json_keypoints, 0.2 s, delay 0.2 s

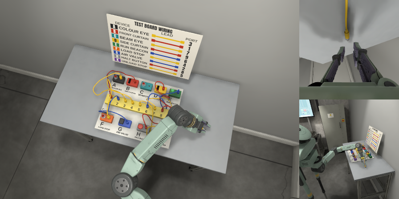R 762 101 922, 22 -57 -79, 96 -4 29, 24. Base. Camera 427 237 2020, 31 15 -94, 42 -91 -1
{"arm": {"points": [735.3, 168.7, 1016.9, 740.7, 101.5, 915.2, 782.8, 99.9, 928.1]}, "base": [0.0, 0.0, 0.000]}

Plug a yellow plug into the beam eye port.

{"arm": {"points": [730.9, 174.2, 1009.2, 737.6, 103.7, 909.8, 779.5, 102.3, 923.4]}, "base": [0.0, 0.1, 0.000]}
